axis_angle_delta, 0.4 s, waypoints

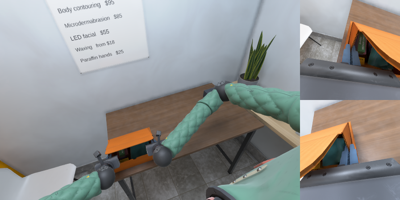R 576 122 128, 81 -6 -59, -11 -99 -4, 3. L 598 382 126, 81 -6 -59, -6 -100 2, 3. Base. Camera 100 245 856, 74 -22 -64, -37 -92 -12

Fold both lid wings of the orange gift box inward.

right position: -2.3 0.1 1.5; rotation: 0.51 0.83 0.24 0.9; gripper: 1.8
left position: 0.0 0.0 0.0; rotation: -0.26 0.70 0.66 0.3; gripper: 0.4
base: 0.0 0.0 0.0
